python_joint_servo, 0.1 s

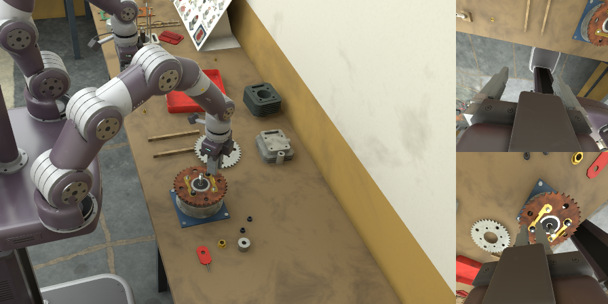R joints -21 36 22 83 -1 38 69, 473 -29 138, 0 -1 -100, -73 -68 0, 18. L joints 8 -19 21 128 0 50 -8, 279 220 307, 0 0 -100, 0 -100 0, 94. Torso joints 796. Base. Camera 87 -997 1199, 29 66 -69, 94 -32 9
right.servo_j([-0.374, 0.624, 0.391, 1.454, -0.015, 0.672, 1.204])
right.gripper.move(0.018)
left.servo_j([0.135, -0.330, 0.362, 2.231, -0.005, 0.873, -0.133])
left.gripper.move(0.094)
torso.move(0.796)
base.move(0.000, 0.000, 0.000)

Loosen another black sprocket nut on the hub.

right.servo_j([-0.411, 0.663, 0.342, 1.515, 0.002, 0.618, 1.445])
left.servo_j([0.135, -0.329, 0.362, 2.229, -0.004, 0.872, -0.133])
